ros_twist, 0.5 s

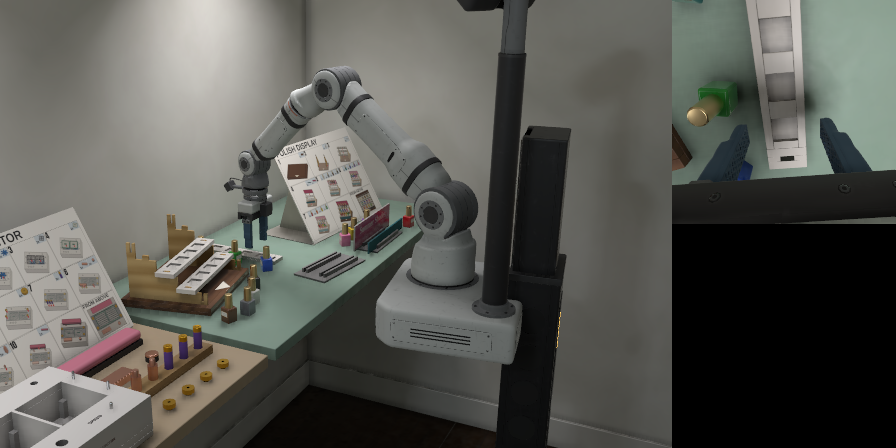R 629 -242 54, 0 0 -100, -13 -99 0, 66. Camera -242 1734 807, 29 -90 -31, -95 -31 1

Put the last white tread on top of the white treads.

twist: {linear: {x: -0.001, y: 0.002, z: -0.073}, angular: {x: 0.00, y: 0.00, z: 0.00}}
gripper: {position: 0.066}
